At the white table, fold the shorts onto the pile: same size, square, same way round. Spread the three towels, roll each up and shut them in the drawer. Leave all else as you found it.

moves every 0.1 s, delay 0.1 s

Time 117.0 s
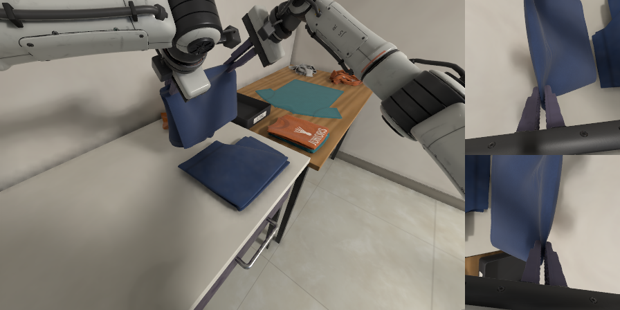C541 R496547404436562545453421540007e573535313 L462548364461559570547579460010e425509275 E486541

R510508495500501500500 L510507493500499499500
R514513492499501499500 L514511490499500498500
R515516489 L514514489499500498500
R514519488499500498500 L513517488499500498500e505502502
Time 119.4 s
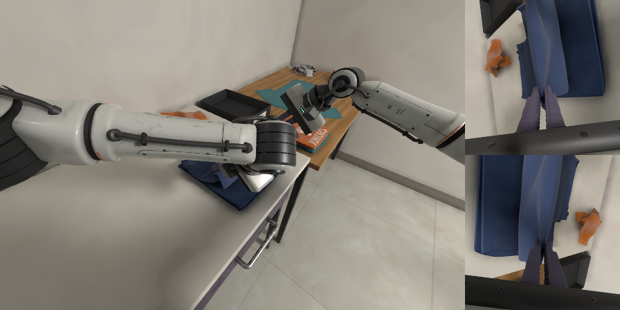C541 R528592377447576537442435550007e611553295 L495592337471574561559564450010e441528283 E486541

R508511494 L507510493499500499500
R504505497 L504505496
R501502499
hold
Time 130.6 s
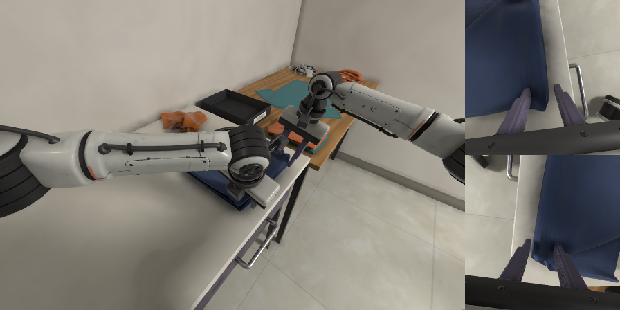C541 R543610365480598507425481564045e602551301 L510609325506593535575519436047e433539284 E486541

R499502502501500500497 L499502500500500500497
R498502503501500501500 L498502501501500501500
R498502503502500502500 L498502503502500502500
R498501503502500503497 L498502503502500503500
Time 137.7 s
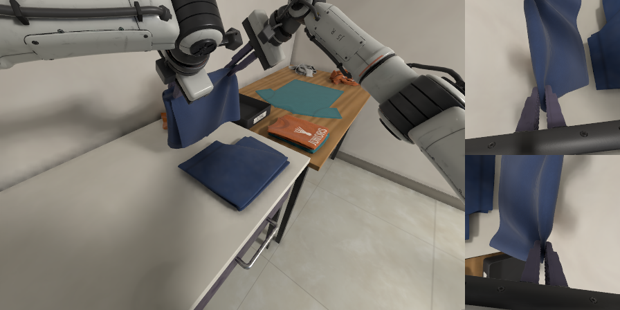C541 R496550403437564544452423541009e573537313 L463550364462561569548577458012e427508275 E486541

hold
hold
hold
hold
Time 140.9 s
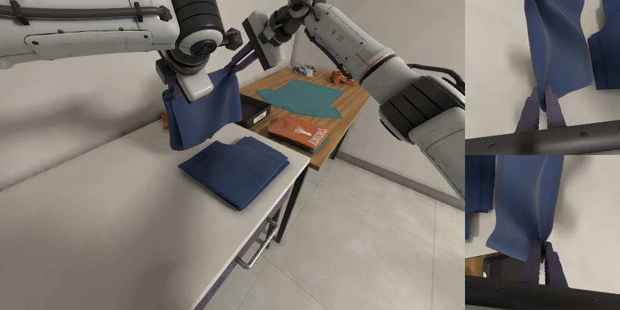C541 R496550403437563544451423541009e573537313 L463550364462561569548577458012e427508275 E486541

hold
hold
hold
hold
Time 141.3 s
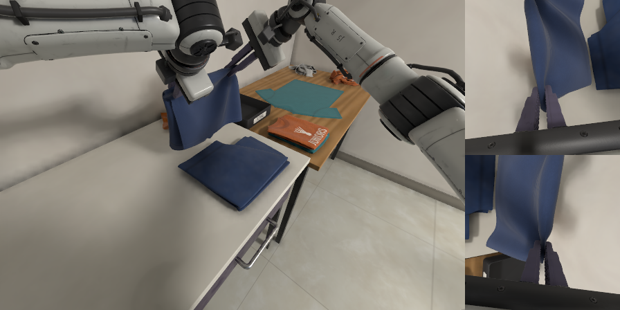C541 R496550403437563544451423541009e573537313 L463550364462561569548577458012e427508275 E486541

hold
hold
hold
hold
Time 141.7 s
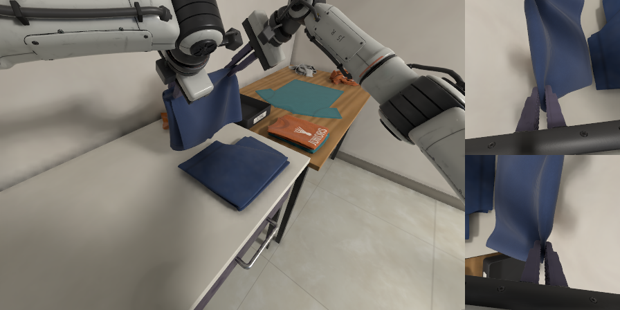C541 R496550403437563545451423541009e573537313 L463550364462561569548577458012e427508275 E486541

hold
hold
hold
hold
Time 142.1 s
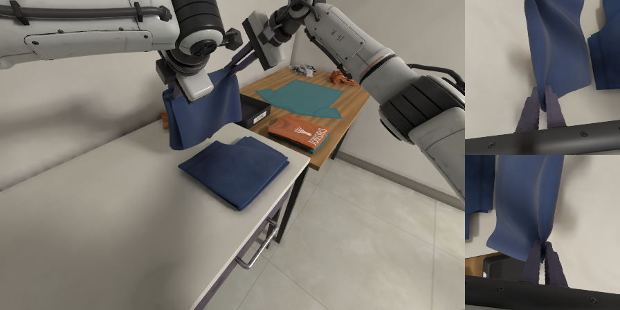C541 R496550403437563545451423541009e573537313 L463550364462561569548577458012e427508275 E486541

R501506499 L501506498501500500500
R502512499501500501500 L502513497502501500500
R505519497 L503520496502501499500
R506521495500500500500 L506523494
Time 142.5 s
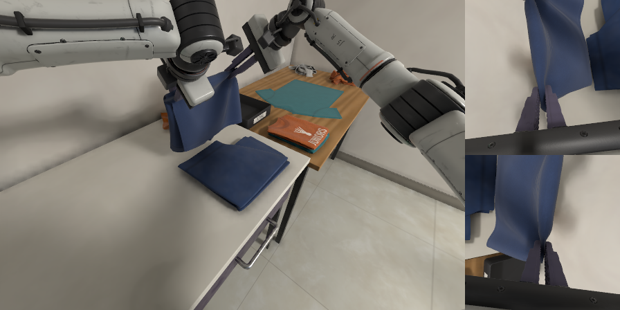C541 R497553403437563545452423541009e575539313 L464553364463560570548578459012e426509276 E486541

R509523492499500499500 L509522492500501499500
R511521491499500499500 L511521490499501499500
R513518489499500499500 L513518489499500499500
R515515487498500499500 L516515487498500498500e508503503
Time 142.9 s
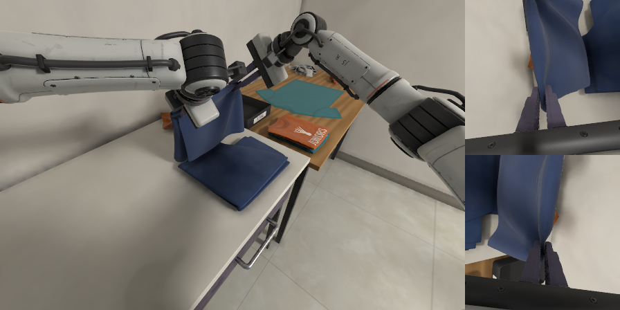C541 R501563400437564544451423542009e584546311 L468563360465561571549577459012e426514278 E486541

R517513485498500498500 L517513485498500498500e509500502
R518512484498500498500 L517512484499500498500
R518513484498500498500 L518513484498500498500
R517514486 L517514485
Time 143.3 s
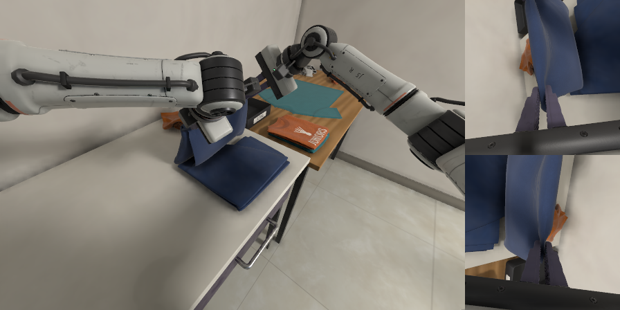C541 R508569393439567543449426544009e593549307 L475569353467564570551574457012e430515279 E486541

R516515487499499499500 L516515486498500499500
R515516487498499498500 L515516487498500498500
R514517487498500498500 L515517487
R514519487498500498500 L514518487499500498500
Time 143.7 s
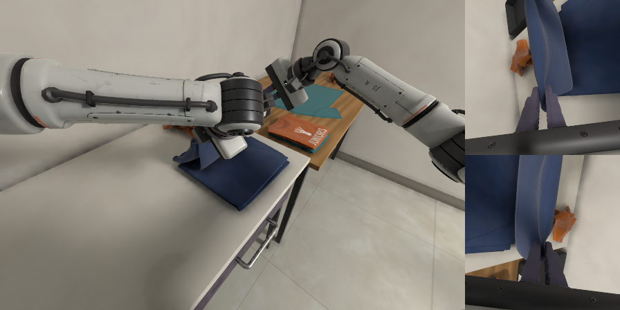C541 R514575388440569541448428545009e599551303 L481575348468566568553572455012e433518280 E486541

R515519488499500498500 L514519488498500498500
R514519488499500498500 L514518488498500498500
R513518488499500499500 L514518488
R513518488498500499500 L514519488499500499500e511506502
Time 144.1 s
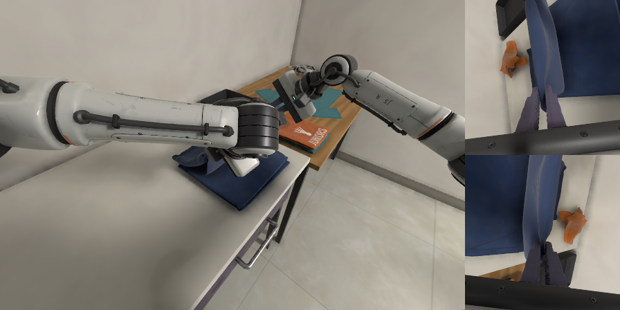C541 R521584382443572540445430546009e607554297 L488584342470569566555569453012e438523282 E486541

R514519489 L514519488499500499500
R514519489499500499500 L514518488499500499500
R513519488 L513519488499500499500
R513519488 L513518488499500499500
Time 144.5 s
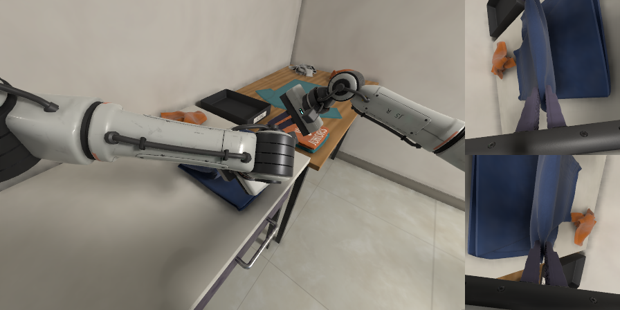C541 R527592378444573539445432548009e611555294 L494591338470570565556568453012e442525283 E486541

R514519488502500503500 L514518488
R514518488505500506500 L515518488500500499500
R515518488507500508500 L515519488
R513517488507500508500 L514518488
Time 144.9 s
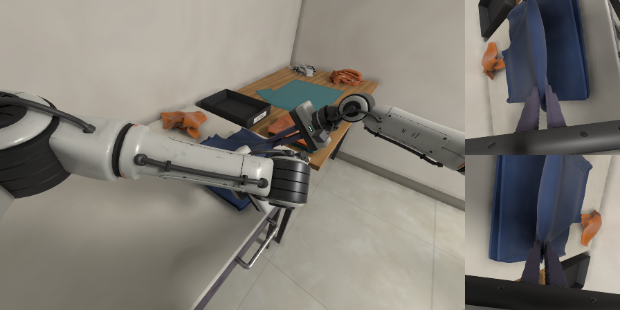C541 R533601372440568542449426544009e621557282 L501601332471570565557567452012e449532283 E486541

R511514490506500507500 L511514490
R508510493504500505500 L508510493
R505506497 L504505496e504507500
Le500504500
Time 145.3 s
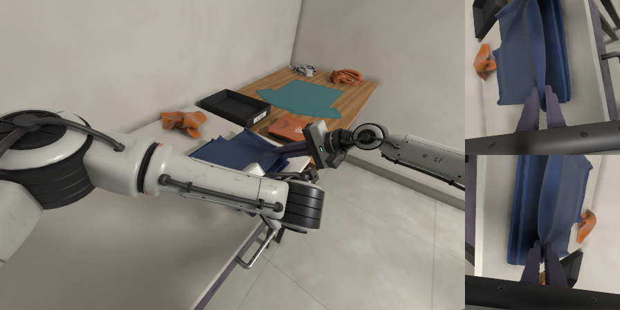C541 R537606368434559547456419539009e625557276 L505606329471570565557567452012e453535283 E486541

Re500497501
hold
hold
hold
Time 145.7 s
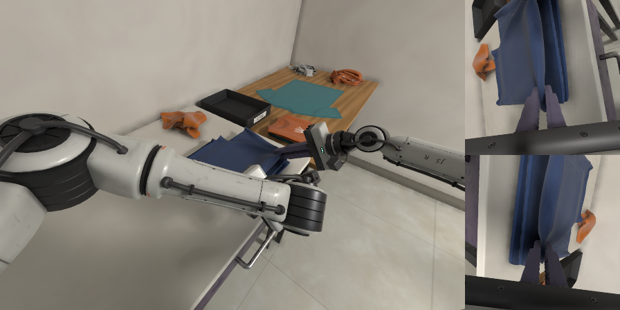C541 R538607368434559547456419538009e625556276 L505606329471570565557567452012e453536283 E486541

hold
hold
R500499500501500500523 L500500500500500500520
hold
R500500500500500500500
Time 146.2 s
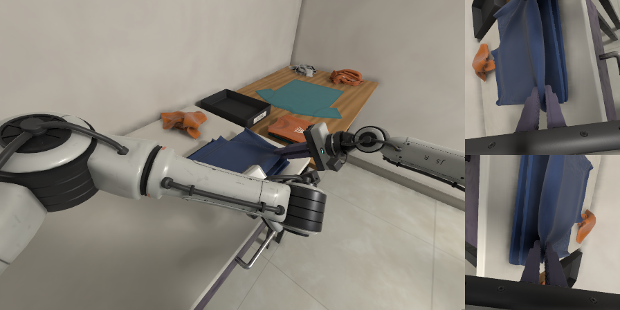C541 R538607368434558548456419538009e626556276 L505606329471570565557567452018e453536283 E486541

hold
hold
hold
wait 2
R503499497 L501499499499500499500
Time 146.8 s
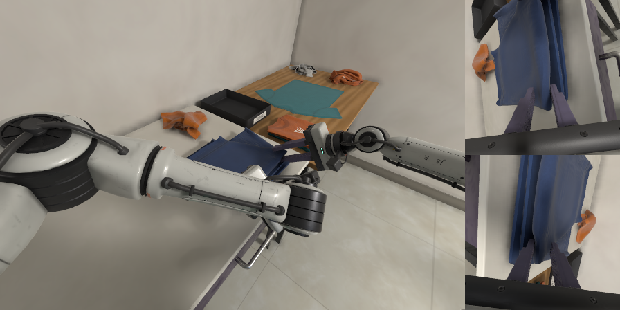C541 R538607368434558547456419538032e625556276 L505606328471571565557567452032e453536283 E486541

R506498494499500499500 L502497497498501498500
R509496492499499498500 L503495496498501497500
R510494492498499498500 L503493496498501496500
R510493492497500497500 L503492495497501495500
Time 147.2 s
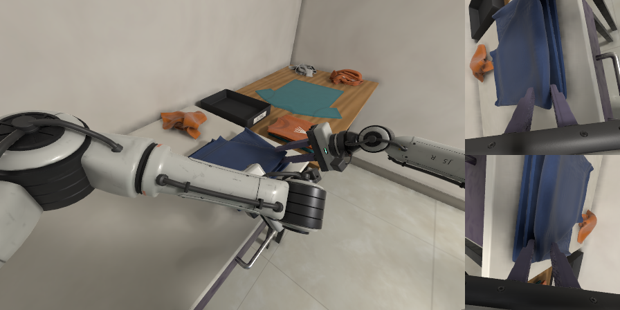C541 R540606366435560547454420539032e627554274 L506605327474573564558564450032e451535284 E486541

R508491493497500496500 L502492494496501494500
R507490494496500495500 L502491495496501494500
R507489496495500495500 L502489495496501493500
R507487496495500495500 L501487494496501493500
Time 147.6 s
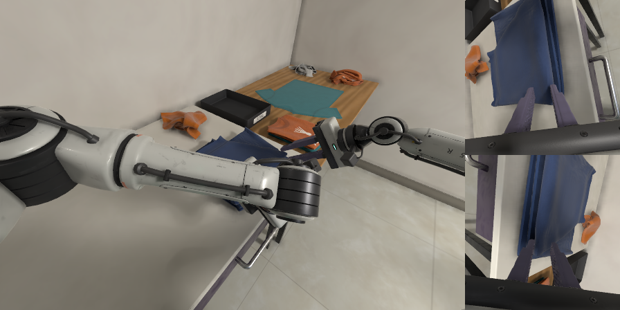C541 R544601363439566543449425543032e628550273 L507601325482578560563556446032e444533284 E486541

R505486497495500494500 L500487495496500494500
R503487498496500495500 L500489496496500495500
R502491499497500497500 L500492497497500496500
R501495499 L500496498
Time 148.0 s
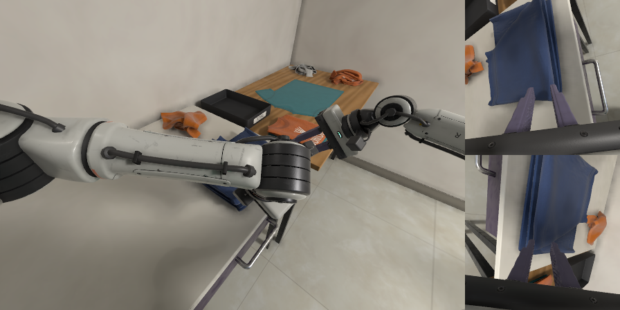C541 R546596362444573539444432547032e628550274 L507596323489582555567547443032e440532284 E486541

hold
hold
L500500500
B500500501
B500500507
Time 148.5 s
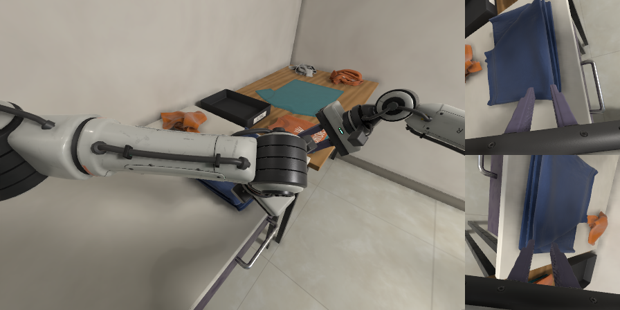C541 R546595362444574538444433548032e627549275 L507595322491583554568545442032e439532283 E486541

B500500519
L499500500 B500500533
B500500546
R498500501 B500500556
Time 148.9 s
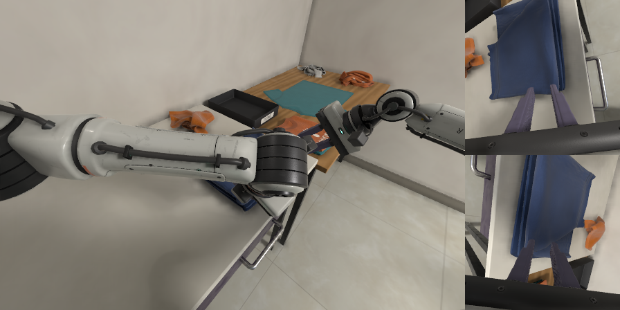C541 R546595362444574538444433548032e626549277 L507595322490583554568546442032e437532282 E486541

L499500500 B500500564
R499500500 B500500570
B500500574
B500500575
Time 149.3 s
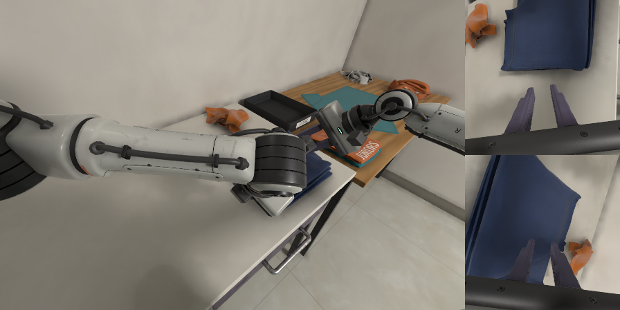C541 R546595362444574538444433548032e627550275 L507595322490583554568546442032e438532283 E486541

B500500573
R500500500 L500500500 B500500568
B500500561
B500500552
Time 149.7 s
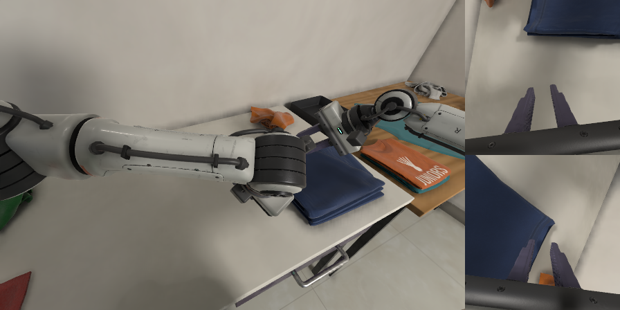C541 R546595362444574538444433548032e626550278 L507595322491583554568545442032e437532282 E486541

R501500500 B500500541
L501500500 B500500528
R502500500 L501500500500500500500 B500500514
R502500499 L502500500
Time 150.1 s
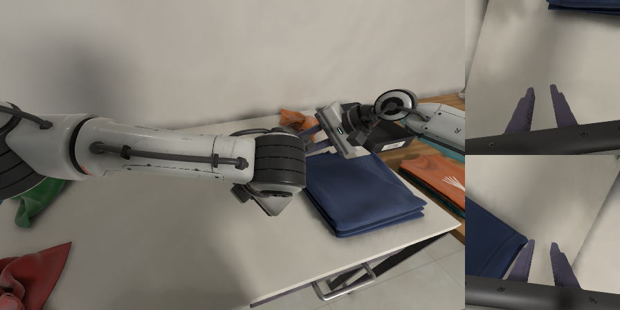C541 R546595362445574538444433548032e627550275 L507595322491583554568545442032e438532283 E486541

hold
hold
hold
hold
E497504
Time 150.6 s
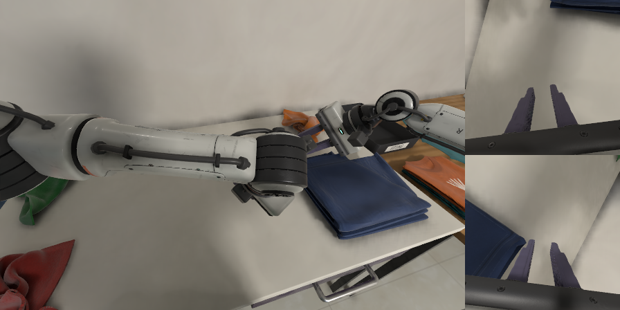C541 R546595362444574538444433548032e628549275 L507595322491583554568545442032e439532283 E486541

E491511
E487515
E489512
hold
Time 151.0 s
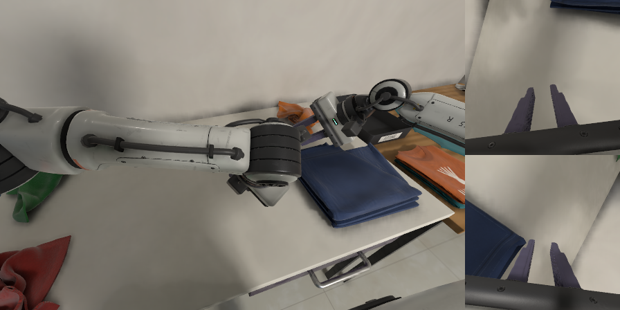C544 R542594363443574536442433546032e626548280 L504594323489583554570545444032e437531282 E484544

hold
hold
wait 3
R504497506501499496503 L489497494497501500503
R509494514502497491507 L477493488494502499507
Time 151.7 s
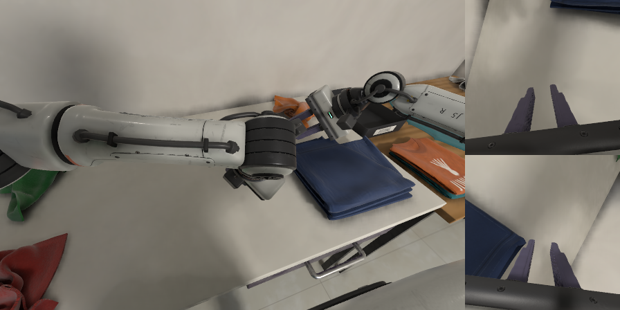C545 R540594364443574535441433545032e624548282 L502594323488584553570545445032e434530281 E483545

R512490521503496487500 L466489483492503499500
R514489524504495485511 L460488480490504499509
R516488525504495484500 L457487478489504499500
R516489525504495484503 L456487478488504499504
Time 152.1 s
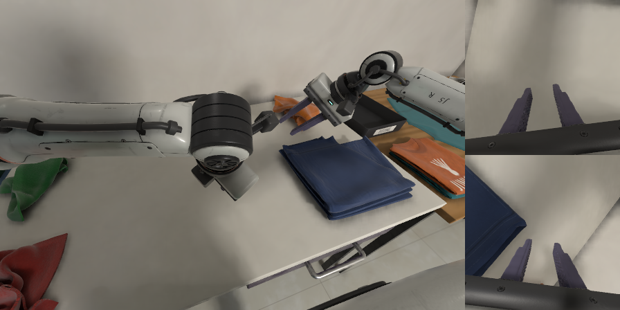C545 R545590372454581535428442539043e620549289 L489590316492589545568538438042e420529277 E483545

R516488526505495484500 L456487478488504499500e459495478
R516488526505494483504 L457487478489503500504e461494476
R516488525504495483500 L457486477489503500500e463496474
R515489525504495484504 L456487477488504499504e465499472
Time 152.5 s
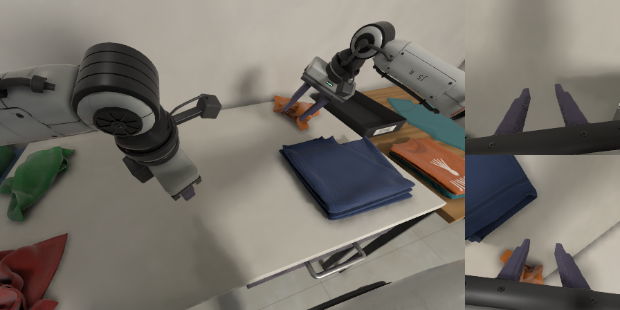C545 R552584385474589538412462527050e608546300 L468583305496596528565524428050e397527265 E483545

R516489526505495484500 L456487478488504499500
R516488526505495484504 L457487478489504500504
R516488526505495483500 L458487478489504500500
R515488525505495484500 L458487479489503499500e479494471
